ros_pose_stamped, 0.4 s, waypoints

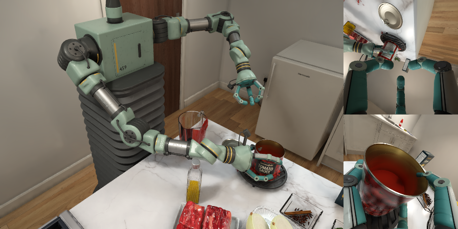R 744 101 86, 69 68 -25, 70 -71 1, 100, tips 0 -84 144, 33 29 147, -34 30 148. L 548 286 165, 63 -44 -64, -16 74 -66, 35, tips 0 26 132, 22 -12 133, -22 -13 133. Camera 946 -629 764, -56 60 -57, 72 69 0
right_pose: {position: {x: 0.7441, y: 0.1006, z: 0.0864}, orientation: {x: -0.731, y: -0.303, z: -0.567, w: 0.229}}
right_gripper: {position: 0.0997}
right_thumb: {thumb_x: 0.0000, thumb_y: -0.0842, thumb_z: 0.1440}
right_index: {index_x: 0.0333, index_y: 0.0286, index_z: 0.1472}
right_middle: {middle_x: -0.0340, middle_y: 0.0300, middle_z: 0.1477}
left_pose: {position: {x: 0.5483, y: 0.2859, z: 0.1650}, orientation: {x: -0.190, y: 0.886, z: -0.309, w: 0.287}}
left_gripper: {position: 0.0352}
left_thumb: {thumb_x: 0.0000, thumb_y: 0.0256, thumb_z: 0.1323}
left_index: {index_x: 0.0224, index_y: -0.0125, index_z: 0.1327}
left_middle: {middle_x: -0.0221, middle_y: -0.0128, middle_z: 0.1326}

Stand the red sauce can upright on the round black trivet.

right_pose: {position: {x: 0.7436, y: 0.1005, z: 0.0849}, orientation: {x: -0.731, y: -0.303, z: -0.567, w: 0.229}}
right_gripper: {position: 0.0848}
right_thumb: {thumb_x: 0.0000, thumb_y: -0.0456, thumb_z: 0.1512}
right_index: {index_x: 0.0206, index_y: 0.0004, index_z: 0.1412}
right_middle: {middle_x: -0.0219, middle_y: -0.0008, middle_z: 0.1407}
left_pose: {position: {x: 0.5483, y: 0.2857, z: 0.1647}, orientation: {x: -0.190, y: 0.887, z: -0.309, w: 0.287}}
left_gripper: {position: 0.0350}
left_thumb: {thumb_x: 0.0000, thumb_y: 0.0261, thumb_z: 0.1330}
left_index: {index_x: 0.0218, index_y: -0.0123, index_z: 0.1326}
left_middle: {middle_x: -0.0225, middle_y: -0.0131, middle_z: 0.1328}
